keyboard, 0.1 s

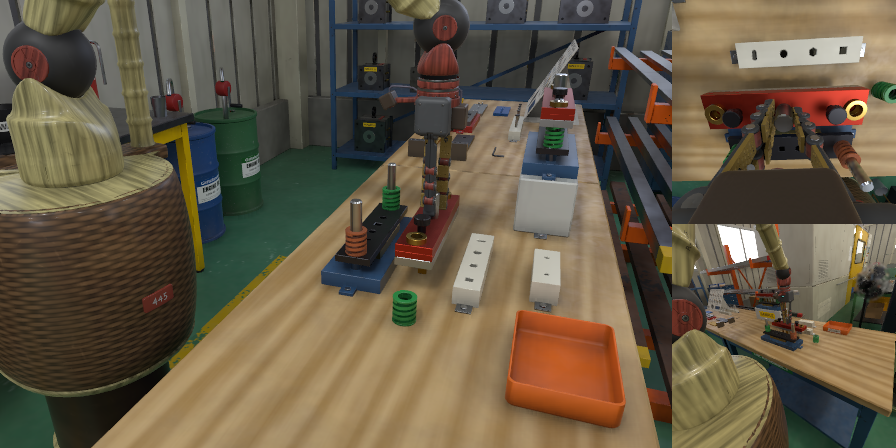R 158 317 845, 1 100 1, -36 1 -93, 25. Base. Camera 430, -1 39 92, 100 1 0

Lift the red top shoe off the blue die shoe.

> z25
